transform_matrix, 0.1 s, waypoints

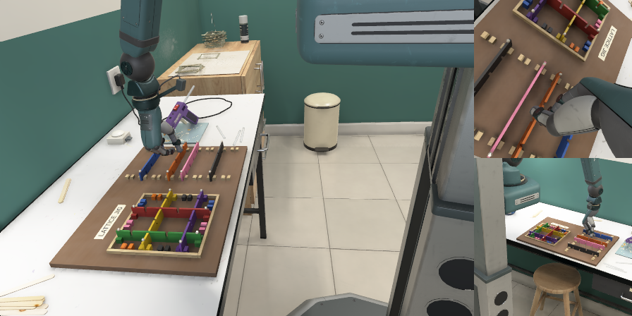R 546 -66 817, 3 -60 -80, -4 80 -60, 0, tips 45 48 118, 21 49 121, 6 40 64. Base. Camera 38 565 1219, 39 -78 -50, -91 -40 -8
matrix: -0.998 -0.045 0.033 0.546 -0.056 0.797 -0.601 -0.066 0.001 -0.602 -0.799 0.817; gripper: 0.000; thumb: 0.045 0.048 0.118; index: 0.021 0.049 0.121; middle: 0.006 0.040 0.064
base: 0.000 0.000 0.000

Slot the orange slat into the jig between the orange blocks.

matrix: -0.999 -0.039 0.032 0.545 -0.050 0.798 -0.601 -0.065 -0.002 -0.602 -0.799 0.813; thumb: 0.046 0.048 0.118; index: 0.021 0.048 0.122
